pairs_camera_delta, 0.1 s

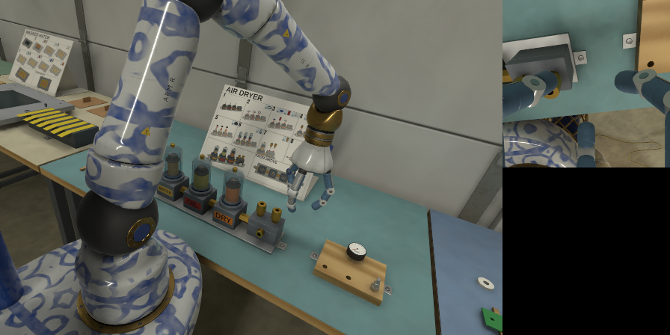R 115 79 655, -17 89 41, 41 45 -80, 58, tips 0 -37 146, 32 18 147, -32 18 146. Base. Camera 510, 13 -87 -48

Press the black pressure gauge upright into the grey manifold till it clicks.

position x=+21 y=+7 z=-3 rotation rx=+0.3 ry=-8.4 rz=-3.3 grip=-1 thumb thumb_x=+0 thumb_y=+0 thumb_z=+0 index index_x=+0 index_y=+0 index_z=+0 middle middle_x=+0 middle_y=+0 middle_z=+0 | base forward=+0 left=+0 turn_left=+0.0
